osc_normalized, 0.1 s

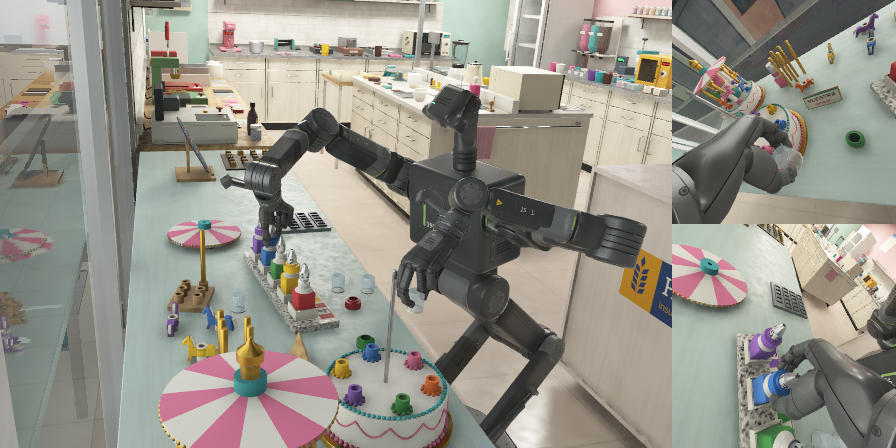R 514 -200 107, 0 0 -100, -75 -66 0, 37, tips 15 21 124, 24 72 125, 6 73 125, -10 43 56, -22 41 51. L 485 329 164, 0 0 -100, -100 -6 0, 26, tips 15 -26 124, 24 -67 125, 6 -68 125, -10 -43 56, -22 -41 51. Base. Camera 1279 1146 724, -55 -76 -35, -82 57 5

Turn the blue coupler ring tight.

[0.000, 0.000, 0.000, 0.000, 0.000, 0.000, 0.02, 0.000, -0.009, 0.000, 0.000, 0.006, 0.000, 0.000, 0.007, 0.000, 0.000, 0.000, 0.013, -0.005, -0.001, 0.014, 0.000, 0.000, 0.000, 0.000, 0.000, 0.000, 0.76, 0.000, 0.000, 0.000, 0.000, 0.000, 0.000, 0.000, 0.000, 0.000, 0.000, 0.000, 0.000, 0.000, 0.000, 0.000, 0.000, 0.000, 0.000]
